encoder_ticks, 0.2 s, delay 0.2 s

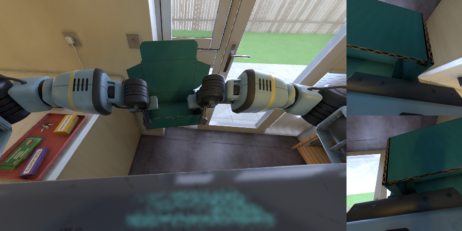R joints 91 38 -88 116 -124 83 -104, 483 -134 128, 49 3 -87, -6 100 1, 9. L joints 101 29 -99 114 -122 82 -88, 480 96 129, 51 3 -86, -5 100 0, 9. Torso joints 513. Base. Head -3 49. Camera 97 -5 525, 66 -4 -75, -6 -100 0
3088,2484,1050,3367,635,2987,865,9,3199,2383,920,3340,660,2976,1043,9,513,0,0,2048,2011,2605

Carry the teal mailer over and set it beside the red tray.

3088,2487,1051,3368,637,2986,861,8,3199,2387,920,3343,658,2975,1042,8,513,22,-9,2092,2012,2604
